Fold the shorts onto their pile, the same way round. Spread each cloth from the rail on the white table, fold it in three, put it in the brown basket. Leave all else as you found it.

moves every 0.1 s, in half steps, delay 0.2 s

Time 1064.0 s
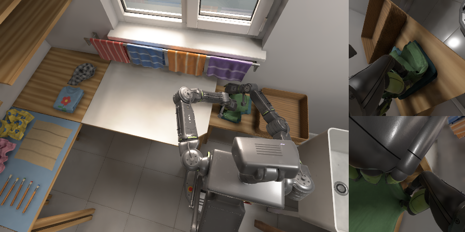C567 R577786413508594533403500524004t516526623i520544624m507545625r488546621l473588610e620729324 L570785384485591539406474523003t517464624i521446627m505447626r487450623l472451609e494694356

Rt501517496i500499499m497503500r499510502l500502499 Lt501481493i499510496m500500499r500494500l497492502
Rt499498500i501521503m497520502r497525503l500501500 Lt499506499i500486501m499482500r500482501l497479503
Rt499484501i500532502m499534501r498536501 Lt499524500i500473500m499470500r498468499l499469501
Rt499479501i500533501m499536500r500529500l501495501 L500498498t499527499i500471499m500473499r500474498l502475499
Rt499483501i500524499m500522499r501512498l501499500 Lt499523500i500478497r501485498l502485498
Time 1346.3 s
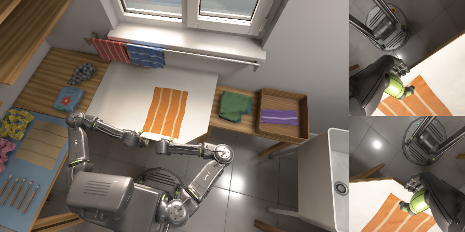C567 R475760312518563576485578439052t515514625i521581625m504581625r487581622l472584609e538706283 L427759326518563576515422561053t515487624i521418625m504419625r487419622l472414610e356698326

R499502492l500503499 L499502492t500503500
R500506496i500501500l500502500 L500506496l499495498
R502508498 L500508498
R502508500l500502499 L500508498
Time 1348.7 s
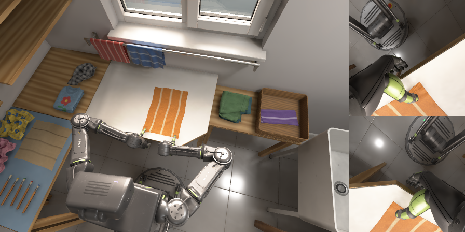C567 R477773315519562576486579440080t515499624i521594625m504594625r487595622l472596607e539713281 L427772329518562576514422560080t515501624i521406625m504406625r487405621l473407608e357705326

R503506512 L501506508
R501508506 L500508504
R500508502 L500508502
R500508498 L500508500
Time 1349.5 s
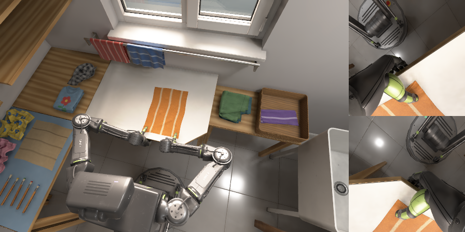C567 R478776320519562576486579440080t515499624i521594625m504594625r487595622l472596607e539714281 L428776333518562576514422560080t515501624i521406625m504406625r487405621l473407608e357707326

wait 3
R500500498 L500500498
Lt500499500
R500500498
R500502498
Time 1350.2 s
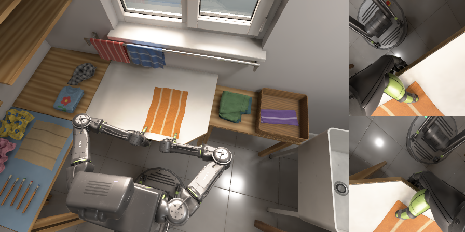C567 R478777320519562576486579440081t515499624i521594625m504594625r487595622l472596607e539715281 L428776333518562576514422560081t515502624i521406625m504406625r487405621l473407608e357707326

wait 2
R500500500t500503501 L500500498t500498500
hold
Lt500497501
R500500496t501504501 L500500496
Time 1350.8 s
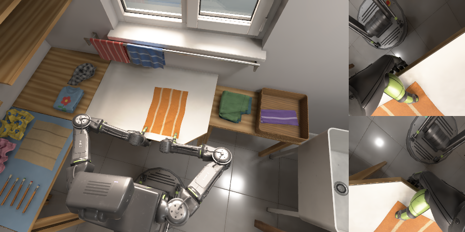C567 R478777320519561577486579440082t515497624i521594625m504594625r487595622l472596607e539715281 L428776333518562576514421560081t515502624i521406625m504406625r487405621l473407608e357708326

R497500490t501505501 L497500490
R496500484 L497500486
R496500482t500506500 L497498486t500495500
R496500484t500507500 L497498486
R496500484 L497500486t500495500
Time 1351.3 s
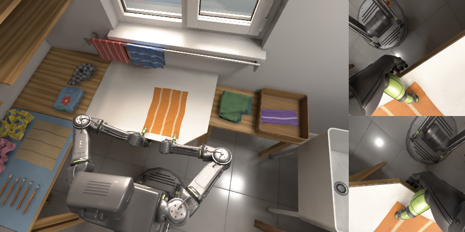C567 R478777318519561577486579440083t515497624i521594625m504594625r487595622l472596607e539715281 L428776331519562576514421560082t515503624i521406625m504406625r487405621l473407608e357708326

R496500484t500507501 L497500486
R496500484t500507501 L497500486t500495501
R496500482 L497500486t500494501
R496502482t500507501 L497498486
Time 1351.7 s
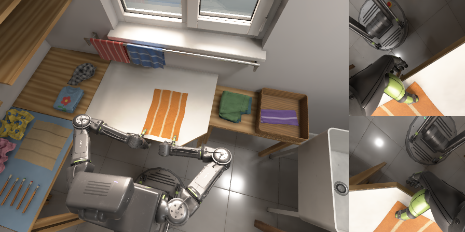C567 R477777315519561577486579440082t515498624i521594625m504594625r487595622l472596607e539716281 L427776329518562576514421560081t515502624i521406625m504406625r487405621l473407608e357708326

R496502482t500507501 L496498484
R496500482t500508501 L497500486t500494501
R496500482 L497500486t500494501
R496502484t500508501 L496500484
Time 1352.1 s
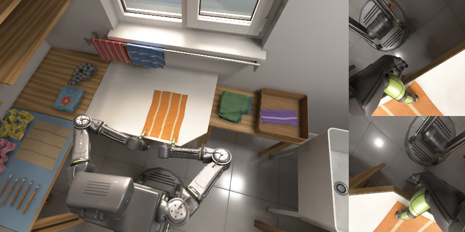C567 R476777311519561577486579441082t515498624i521594625m504594625r487595622l472596607e538717281 L426776325519562576514421560081t515502624i521406625m504406625r487405621l473406608e357709326

R496502484t501508501 L496500484t500493501
R496500482t501509501 L497500486
R496500482 L497500486
R496502482 L497500486
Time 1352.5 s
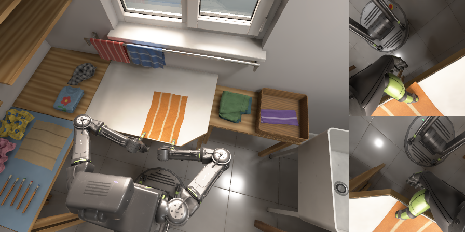C567 R475777309519561577486579441081t515498624i521594625m504594625r487595622l472596607e538717281 L426776323518562577514421560081t515502624i521406625m504406625r487405621l473406608e357710326

R496502482 L497500486
R496500482t500509501 L496500484t501493500
R497500486 L497500486
Rt500509501
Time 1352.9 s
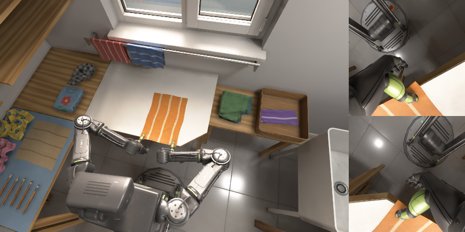C567 R475777305519561577486579441081t515499624i521594625m504594625r487595622l472596607e538718281 L425776320518562577514421560080t515501625i521406625m504406625r487405621l473406607e358710326

hold
hold
R500492500t500503500i500494500m500495500r500495500l500496502 L500490502500502500500t500496500i500505500m500505500r500506500l500505502
R500482502498500502500t500501500 L500480504t500498500
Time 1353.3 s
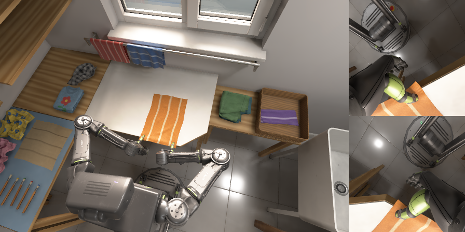C567 R474777304519561577486579441080t515499624i521594625m504594625r487595622l472596607e538718281 L425776319518562577514421560080t515501624i521406625m504406625r487405621l473406607e358710326

R500478504502500502500t500499500i500494500m500495500r500495500 L503478506502500500500i500505500m500505500r500506500l500505501
R502478504506500499500i500495500m500495500r500495500l500495501 L502480504508500499500i500505500m500505500r500505500l500503500
R502482504512500497500t500498500i500496500m500495500r500495500l500495501 L500482502512500497500i500505500m500505500r500504500l500502500
R500488502516500495500t500506500m500499500r500494500l500495500 L500486502516500495500t500494500i500502500m500501500r500505500l500503500
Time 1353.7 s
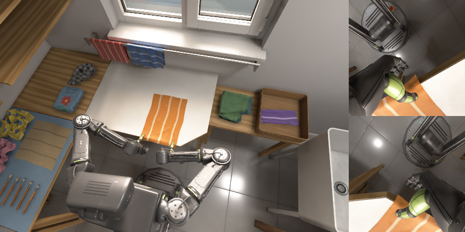C567 R475773305519560578485580442073t515500625i521587625m504588625r487589622l472590609e538716281 L425772320519560578514420558071t515498624i521412625m504412625r487412621l473412609e358708326

R498492498522500494500t500504500m500498500r500498500l500499500 L500490500522500494500t500486500i500504500m500501500r500501500l500501500
R500496498526500494500t500502500i500498500 L500494498526500494500t500493500i500501500m500501500
R500498498527500493500t500509501i500494500m500495500 L500496498527500493500t500493500i500504500m500504500l500498500
R500498498529500493500t500504500i500500501m500499500 L500498498529500493500t500502500i500499500m500501500
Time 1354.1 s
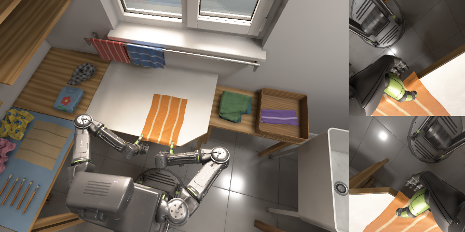C567 R475771306521547586489588455066t515504625i521584625m504585625r487584622l472587609e536717282 L425770321521546586511411545058t515489624i521417625m504414625r487416621l473414609e359709326

R500500498529500493500i500502500 L500498498529500493500
R500500498529500493500t500501499i500503500 L500498498529500493500m500499500
R500500498527500493500t500505500i500497500m500499500 L502500498527500493500
R500500500526500494500t500500499i500499500m500501500 L500500500526500494500
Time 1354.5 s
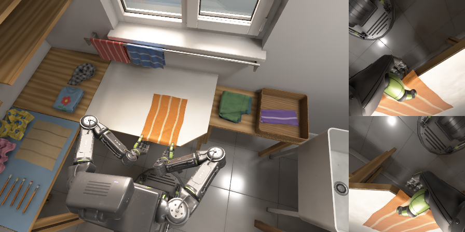C567 R475770307523525594493597476061t515508625i521584625m504584625r487584622l472587609e532722284 L425769321523525594506403524059t515490624i521416625m504416625r487415621l473413609e364715327

R500500500522500494500t500499500i500501500 L500500500522500494500
R500498500518500494500t500498500m500501500 L500498500518500494500
R500500498514500497500 L500498498514500497500
R498500498510500497500 L500500498510500497500
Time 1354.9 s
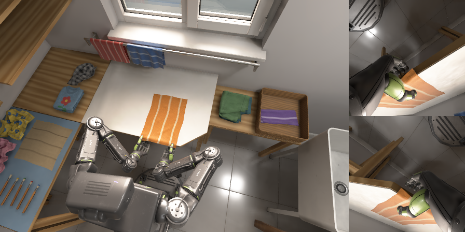C567 R475770307524508597498600492060t515509624i521584626m504584625r487584622l472587609e529725285 L426768322524508597502400508059t515490624i521416625m504416625r487415621l473413609e368719326

hold
hold
hold
R500494500t500512500i500489500m500488500r500488500l500488500 L500496498500498502500t500487500i500512500m500512500r500512500l500512500
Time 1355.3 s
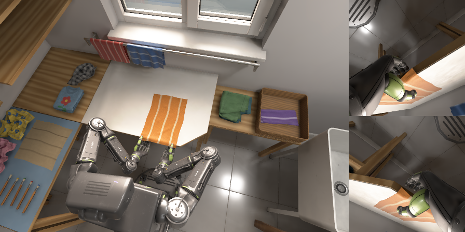C567 R475770307524504597499600496060t515509624i521584626m504584625r487584622l472587609e527727286 L426769322524503597500400503059t515490624i521416625m504416625r487415621l473413609e369720326

R502492502502498500500 L498494498
Rt500511500i500488500m500488500r500488500l500489500 L498494500t500488500i500512500m500512500r500512500l500511500
R500494498t500503500 L500494500t500498500i500501500m500501500l500505500
Rt500503500i500496500m500497500r500497500l500497500 L500494500t501492498i500505499m500502499r500503500l500504500
Rt500503500 L500494500t501484496i500509498m500504499
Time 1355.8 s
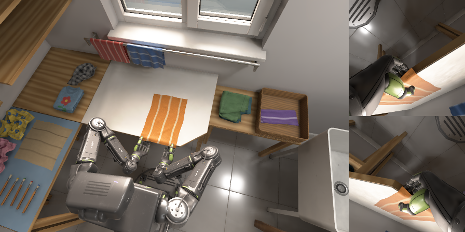C567 R475769307523503597499600497036t515521625i521572626m504572625r487572622l472574609e528726286 L425768322523504597501400504035t515478624i521428625m504428625r487428621l473425609e370720326

R500496500i500497500m500499500 L500494500t501480495i500512498m500506499r500501500
R500494498t501509498i500494499m500497499 Lt501485496i500509498m500506499r500505500l500504500
R500494498t500501500i500500499m500499500 L500496498t499511503i500495501m500499501r500501500l499500500
R500494498i500502500 L500494498i500492502r500499500
